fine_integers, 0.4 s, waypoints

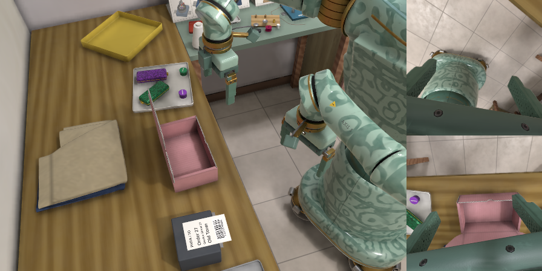R 472 -304 213, 0 -1 -100, 15 99 -1, 110. L 408 -55 126, 0 0 -100, 0 -100 0, 110. Base. Camera 865 245 824, -33 -55 -77, -82 58 -6
47209,-30382,21302,2313,31289,-209,11000,40791,-5491,12600,31384,20,-12,11000,0,0,0

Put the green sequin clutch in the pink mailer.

47232,-30605,21202,2320,31293,-144,11000,40795,-5670,12576,31418,21,0,11000,1434,-4976,-1866
